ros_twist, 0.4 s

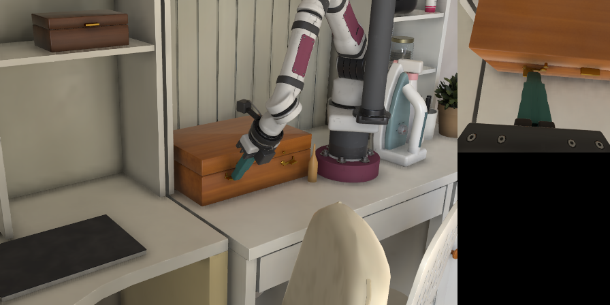R 260 248 70, 42 -43 -80, -72 -70 0, 0. Camera 111 1428 564, 13 -93 -35, -99 -15 2

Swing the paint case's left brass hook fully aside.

twist: {linear: {x: -0.005, y: 0.001, z: 0.005}, angular: {x: 0.00, y: 0.00, z: 0.00}}
gripper: {position: 0.000}
